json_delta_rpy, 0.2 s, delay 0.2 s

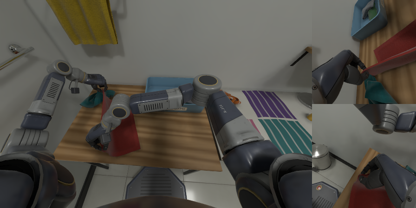R 235 233 142, -31 0 -95, -5 100 2, 0, tips 15 38 123, 16 55 125, 7 45 63, -10 43 56, -22 42 51. L 583 337 143, 21 13 -97, -43 90 2, 0, tips 16 -39 123, 17 -54 124, 7 -45 63, -10 -43 56, -22 -42 51. Base. Head 0 52. Camera 109 2 615, 61 0 -79, 0 -100 0

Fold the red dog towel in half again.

{}
